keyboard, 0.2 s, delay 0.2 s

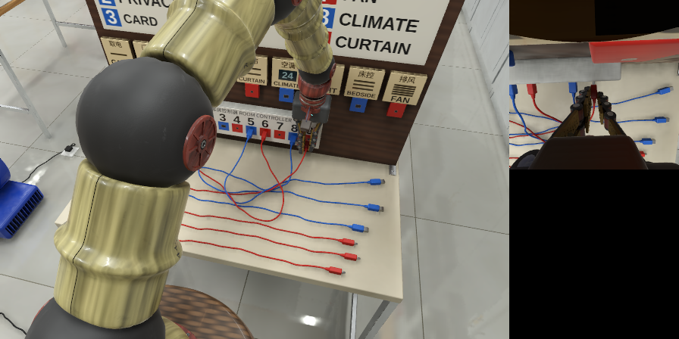R 142 718 738, 3 99 11, 97 0 -23, 12. Camera 820, -1 74 67, 100 1 0

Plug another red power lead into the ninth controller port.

> d1 w5 i1 x12
